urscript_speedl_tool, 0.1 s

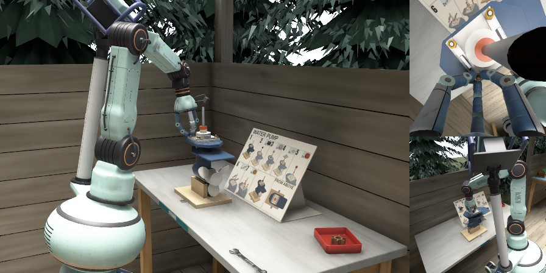R -58 317 1680, 19 98 -7, -63 7 -77, 11, tips 0 -11 147, 12 6 147, -13 7 147. Base. Camera 1313, 0 20 98, 100 0 0

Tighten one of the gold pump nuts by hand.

speedl(in_tool([0.005, 0.006, 0.000, -0.04, -0.01, 1.51]), a=5)
rq_move(255)
set_thumb([0.000, 0.000, 0.000])
set_index([-0.009, -0.007, -0.007])
set_middle([0.013, -0.005, -0.007])
set_base([0.000, 0.000, 0.00])
